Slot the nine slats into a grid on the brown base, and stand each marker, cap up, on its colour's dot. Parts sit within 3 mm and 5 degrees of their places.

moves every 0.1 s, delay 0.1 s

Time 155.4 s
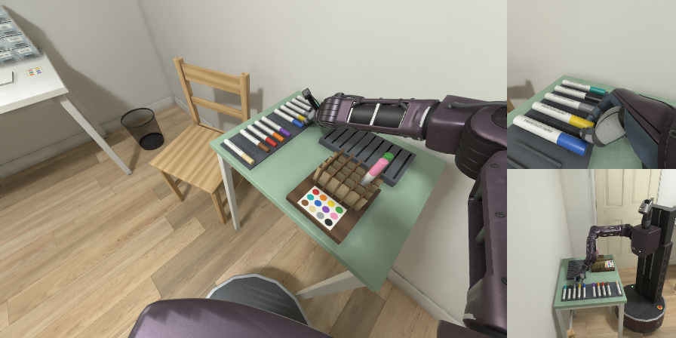C552 R546599380460581543572500569004t513526604i513550605m506537561r491533554l482533549e580540291

Rt500506499i500495499m500500497r500500498l500500498
Rr500500498
Rm500500497r500500498l500500498
Ri501494498r500501498
R499492499
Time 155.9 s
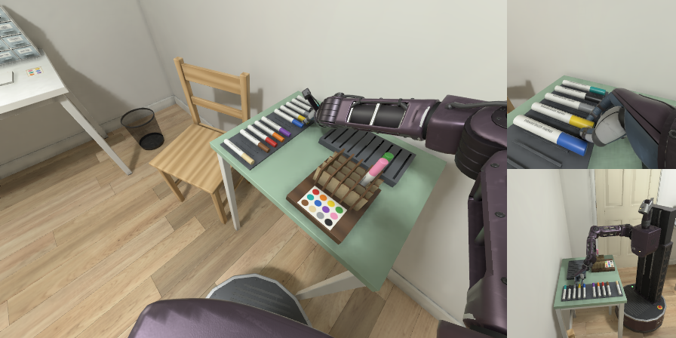C552 R546599380460581543572500569005t513526604i513551605m506537557r491533551l482533546e580540291

R499479497499500499500e499483497
R501465489497497493500m500501499r500501499l500501499e500468492
R503457475493493483500e500455486
R505453462489490475500i501493498r500501499e500448480
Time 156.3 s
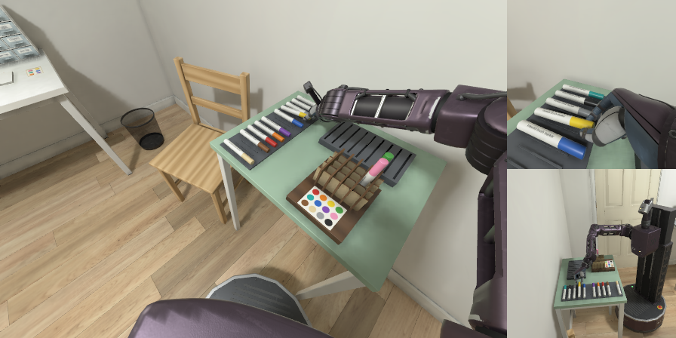C552 R546592379461582541572499570005t513526604i513551605m506537555r492534550l482534545e580534290

R506454455487489471500t500508497i501492497m500500499r500501499e501452477
R507455453485488469500t501510497i502490497r500501498l500501499e501458476
R507456453485487469500t501511496i502489496m500500498
R506457453485487469500t501512496i502488495
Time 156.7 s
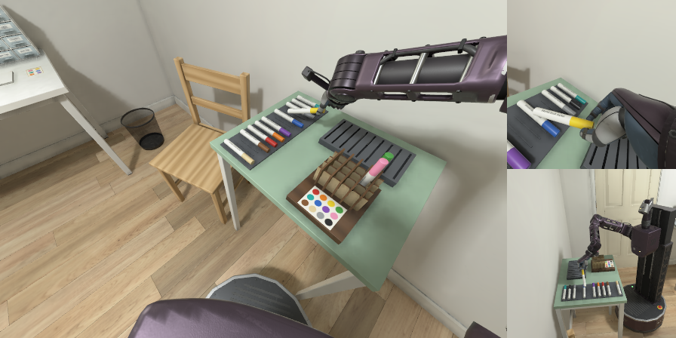C552 R550576364488596525559487580005t513526604i513550605m506538554r492536548l482535544e581517282

R505457453485487469500t501514496i502487495e487456472
R505457453485487469500e483456470
R506457452485488468500e480456466
R506458451485488468500e479460463
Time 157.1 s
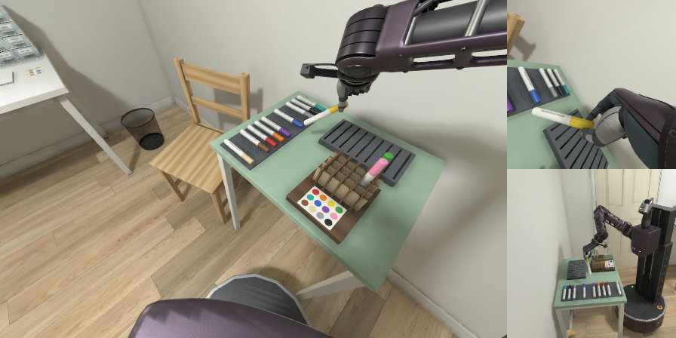C552 R554560346524597509538482591004t513527604i514550605m506538553r492536547l481535543e578501271

R507458452486488468500e475461459
R507459452485488469500e476466457
R507460452485488469500e481472457
R505480458487489473500
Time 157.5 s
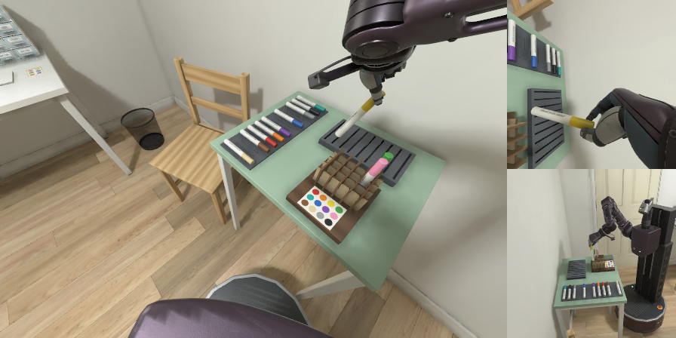C552 R558544328560580500517488598004t512527604i514550605m506538553r492536547l481535543e570487256

R503511471491492480500e484489488
R502536484495496489500t503513495l500500499e480495505
R500541495497499495500t502511496i501489496e482500516
R499530499t502512496i501488496e491503516
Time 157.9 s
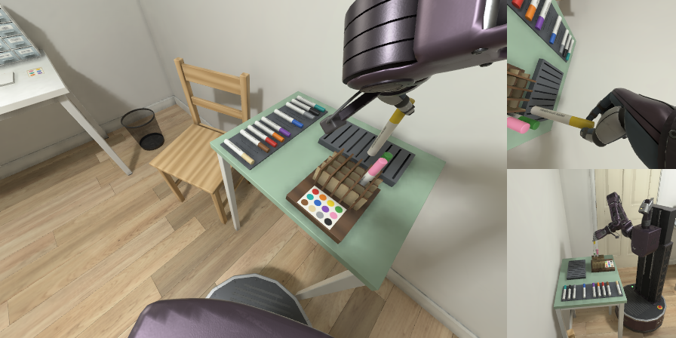C552 R561544316579561499504497600004t513527604i514550605m506538553r492536547l481535543e564482250

R499516500t502511497i502489496e497503510
Rt501506498i501493498
Rt501505499i501495499m500500501l501500501
Rt500505499r500500501
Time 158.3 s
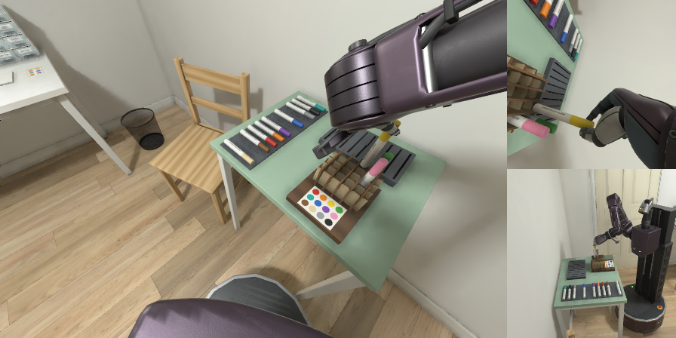C552 R561552315580560498504498600005t514527604i513550605m506538553r492536547l481535542e561483254

Ri501494498l501499501
Rm500500501
hold
R500499501
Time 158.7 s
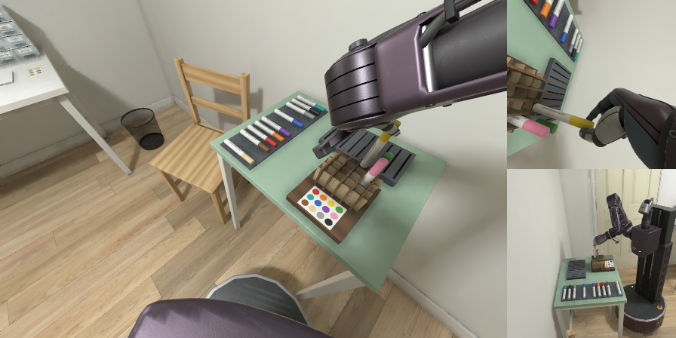C552 R561552315580560498504498600005t514526604i513550605m506538554r492536548l482534544e561483254

hold
hold
hold
hold
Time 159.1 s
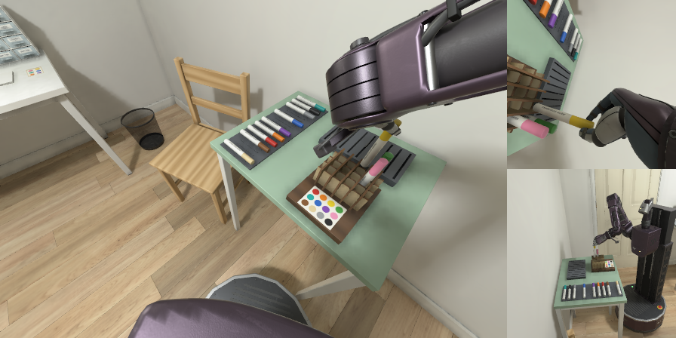C552 R561552316580560498504498600005t514526604i513550605m506538554r492536548l482534544e561483254

R500500500498500502500
R502500501496500504500
R502502501
R501504501
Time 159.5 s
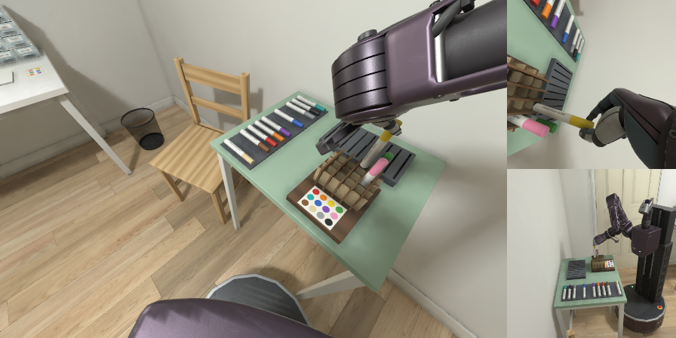C552 R562552316578562496504501600005t514526604i513550605m506538554r492536548l482534544e563483253

R499506500499500500500
R498506500
R499506500
R499506500
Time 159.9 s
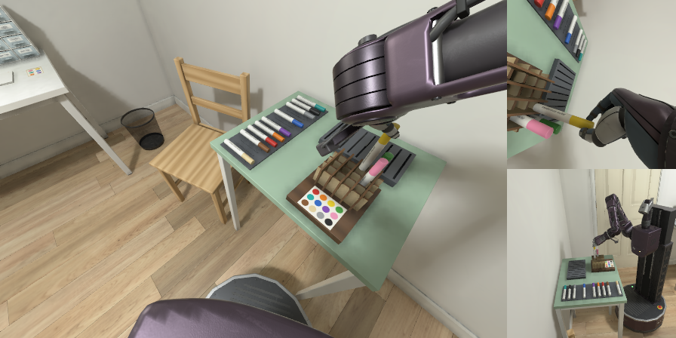C552 R562554316578563495504502600005t514526604i513550605m506538554r492536548l482534544e564484254

R499506500
R499507500
R499507500
R499506500
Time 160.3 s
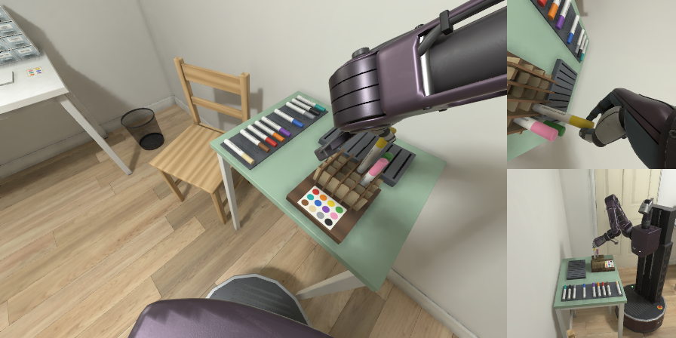C552 R562557316578563495504502600005t514526604i513550605m506538554r492536548l482534544e564484256

hold
hold
hold
R499508500
R498515500
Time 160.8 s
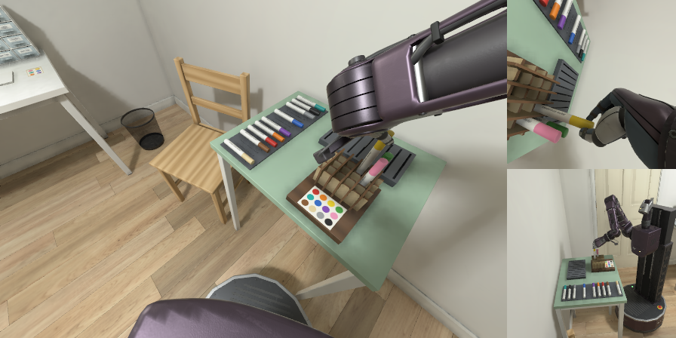C552 R562558316578563495504502600005t514526604i513550605m506538554r492536548l482534544e564485257

R498521500
R498521500
R499518499e495505513
R499514500
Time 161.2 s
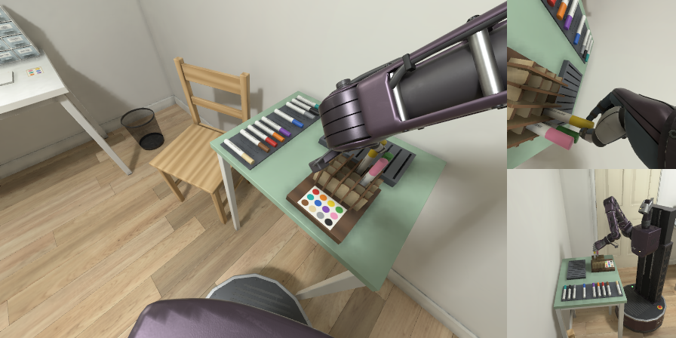C552 R562564316578563495504502600005t514526604i513550605m506538554r492536548l482534544e563487262

R499509500
R499506500t499505499i500496499
Rt500502500i500499500
R499501500t500499500i500501500
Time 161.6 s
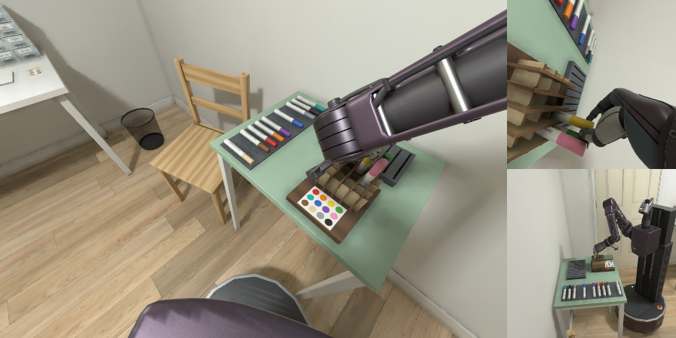C552 R562569316578563495504502600006t513526604i513551605m506538554r492536548l482534544e562489266

Rt501497500i500503500
Rt501497500
hold
Ri500502500m500499503r500500501l500500502
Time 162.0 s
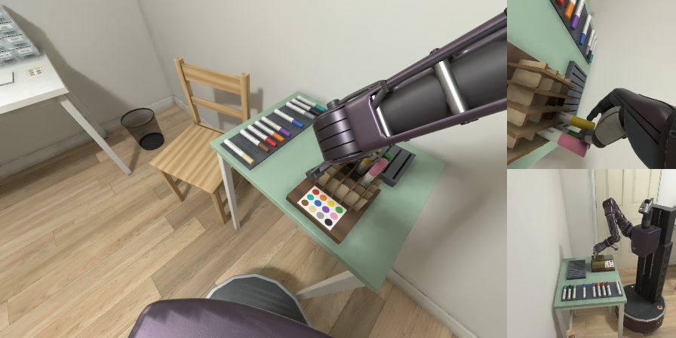C552 R562569316578563495504502600010t514523605i513554605m506538554r492536548l482534544e561489266

Rt499500500r500500503l500499503
Rr500498505l500499502
Rm499500502r500499503l501498503
hold
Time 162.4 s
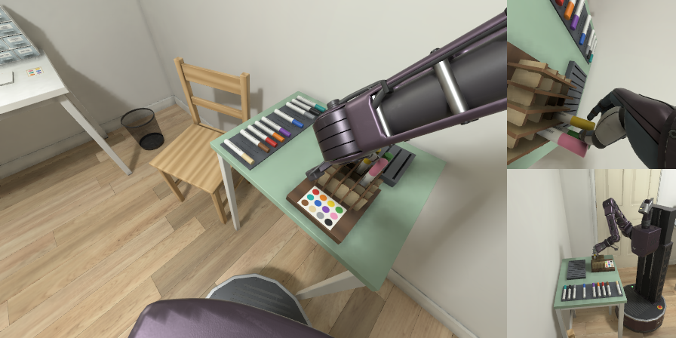C552 R562569316578563495504502600011t513523605i513555605m505537558r492534553l482532547e562489266

Rm500500502r500500502
Rm500500502l500500501
Rm500500502
R497493501501500501500m500500502r500500501l500500501
R494481503501501502500m500500502
R493475515504504508500m500500502
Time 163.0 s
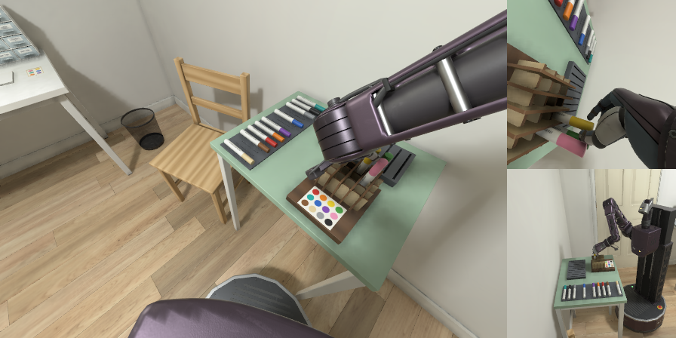C552 R561567316577564496504502600011t513523605i513555605m505536561r492534555l482532549e562488264

R495478533508508517500l500501501
R499485548512511525500
R501490556514513529500
R501493557515513530500e528527518
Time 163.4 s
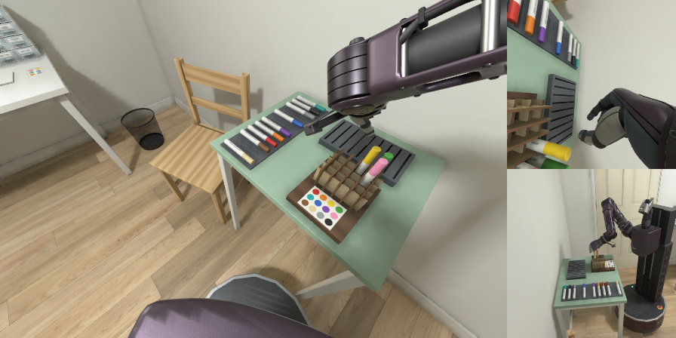C552 R560560332556583496518492598011t513523605i513555605m505536562r492534555l482533550e569491265

R501498556515513530500e527531522
R502504556515513530500e528539525
R502512556516514531500e522540526
R502520555516514530500
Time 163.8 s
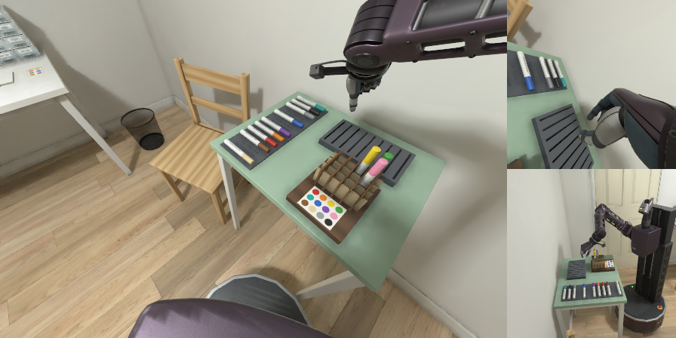C552 R559561350525597504536487592011t513523605i513555605m505536562r492534555l482533550e576500271

R501527555516514530500
R501534554515513530500
R501540553515513529500
R501543551515513529500e498548526
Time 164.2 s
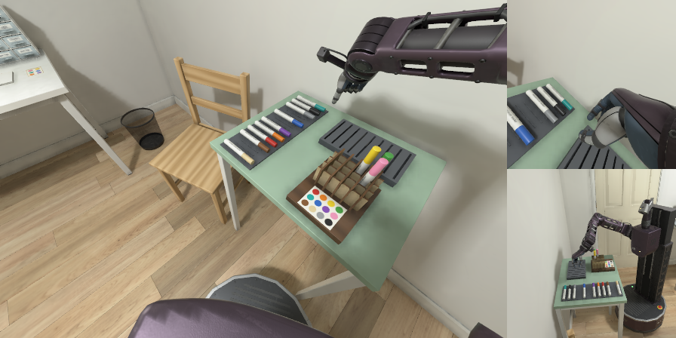C552 R559571371488597521557489581010t513523605i513555605m505536562r492534555l482533550e580516281

R500545550515512528500
R499543541512510523500
R499540528508507516500
R498529515505504509500
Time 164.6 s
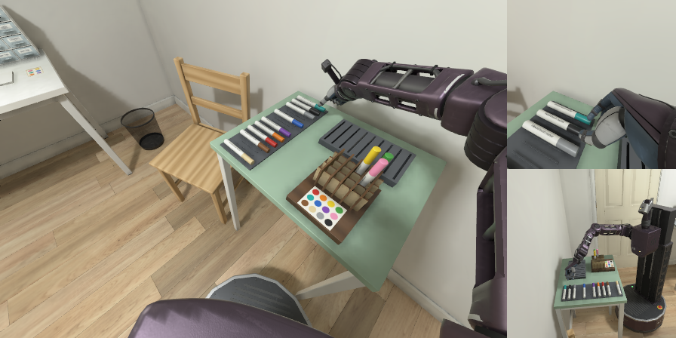C552 R559589390461583540571499570010t513523605i513555605m505536562r492534555l482533550e578538292

R498516505
hold
hold
hold
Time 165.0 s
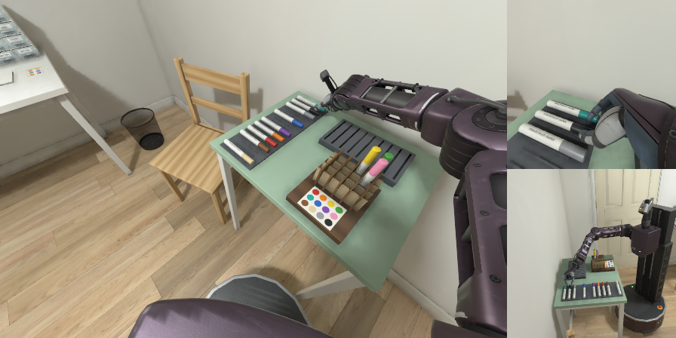C552 R558593392459581542572500569010t513523605i513555605m505536562r492534555l482533550e577542293

R499506500
R499511500
R498515500
R498513500
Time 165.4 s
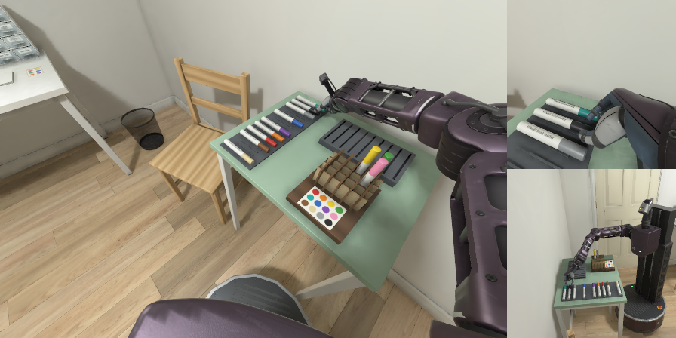C552 R558596392459581542572500569010t513523605i513555605m505536562r492534555l482533550e577544293

R498509499
R499503499
hold
Rt500505500i500496500
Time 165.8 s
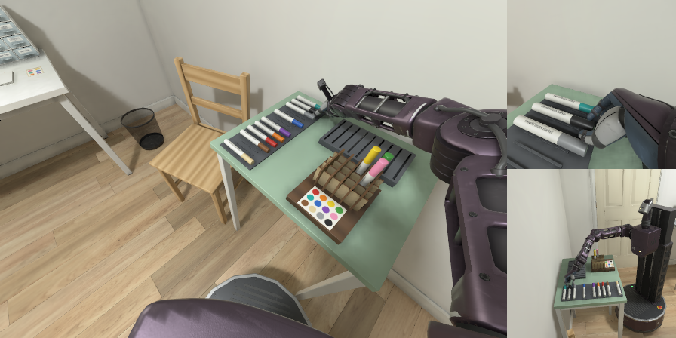C552 R558599392459581542572500569010t513523605i513555605m505536562r492534555l482533550e577545294

hold
Rt500505500i500495500
Rt500501500
Rt500506498i500494498
Rt501511496i502489496m500500498r500500498l500500498
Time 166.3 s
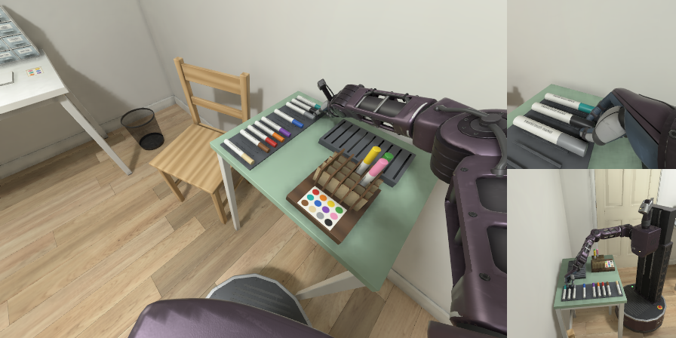C552 R558599392459581542572500569005t513526605i513552606m505536562r492534555l482533550e577545294

Rt501516494i502486494m500500497
Rt501515495i502487495r500500498l501500498
Rt501515495i502486495m500500497r500500498l501500498
Rr500500498
Rm500500497r500500498l500500498
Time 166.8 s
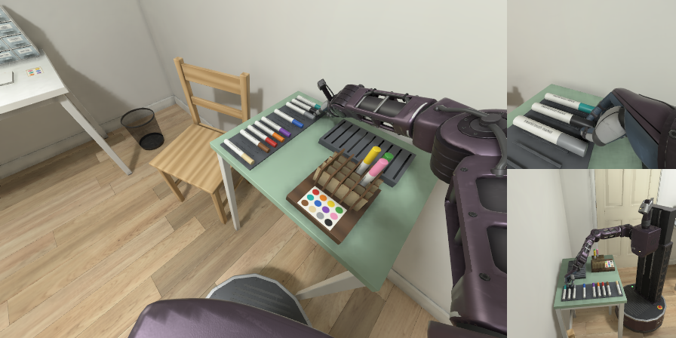C552 R558599392459581542572500569003t513528604i513551605m505537558r492534552l483533547e577545294

hold
Rm500500497r500500498l500500498
hold
R499499499
Rm500501498r500501498l500501499
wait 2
R499485498500500499500e500487498
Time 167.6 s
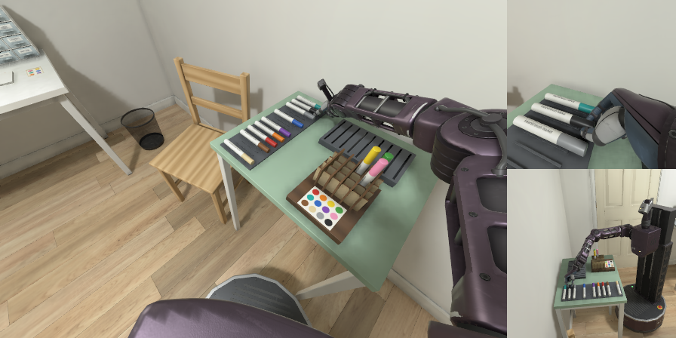C552 R558599392459581542572500569004t513528604i513551605m506538553r492535548l482534544e577545294

R498471494499499497500r499501499l500501499
R496457480496496491500
R494454466493493484500
R494452455491491479500e510447477
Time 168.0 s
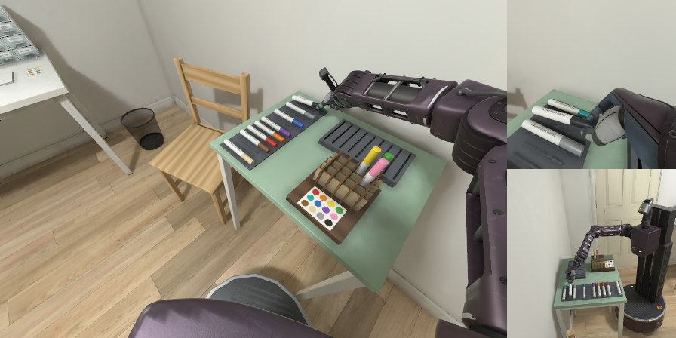C552 R558588387464585539570497571004t513528604i513551605m506538553r491536547l482535543e578538292

R492453451489490477500
R492454449488490476500
R491455448488490475500
R492457447488490474500e494454472
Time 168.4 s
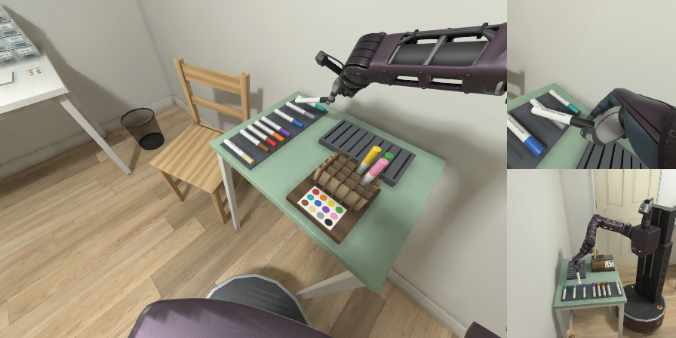C552 R556569367490597523557487581004t512528604i513551605m506538553r491536547l482535543e581515280

R491460444487489473500e490456471
R490464442486489473500e488459470
R489469440486488472500e486463470
R489475438485488470500e480462468
